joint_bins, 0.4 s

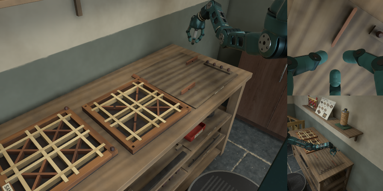R joints 38 64 49 28 -75 143, 631 -356 175, 12 0 -99, -99 -1 -12, 28, tips 0 -22 152, 19 11 152, -19 11 152. Torso joints 609. Base. Camera -98 803 745, 57 -56 -60, -70 -71 0

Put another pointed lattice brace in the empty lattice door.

128 128 128 128 128 128 50 128 128 128 128 128 128 128 128 128 101 128 128 128
